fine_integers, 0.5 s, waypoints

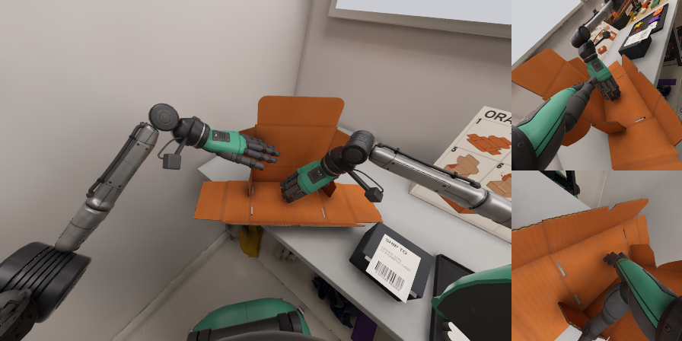R 437 -250 837, 40 -33 -85, -12 90 -41, 96, tips 16 -37 106, 21 130 107, 4 130 108, -13 131 104, -31 125 84. L 460 -30 932, 6 -23 -97, 2 97 -23, 28, tips 56 -104 74, 26 -141 100, 5 -153 102, -18 -144 99, -39 -121 88. Base. Head -9 40. Camera 142 -12 1279, 66 -12 -74, -15 -99 2
43697,-25004,83654,-2814,26894,-5477,9600,1572,-3650,10576,2108,12979,10692,409,13029,10795,-1261,13099,10443,-3056,12473,8377,46038,-2977,93172,227,30614,-3534,2813,5572,-10407,7414,2634,-14101,10016,492,-15340,10227,-1763,-14402,9897,-3945,-12101,8775,0,0,0,-1568,6942

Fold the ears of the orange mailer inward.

43657,-25428,82308,-2987,26835,-6162,9600,1711,-3533,10678,3081,12745,10967,416,13020,10853,-1254,13070,10462,-3051,12538,8287,50163,-4368,91753,-569,30504,-5287,2867,5581,-10455,7449,2672,-14319,9684,512,-15419,10168,-1777,-14572,9591,-4081,-12352,8445,-6,-13,-3,-1561,6933
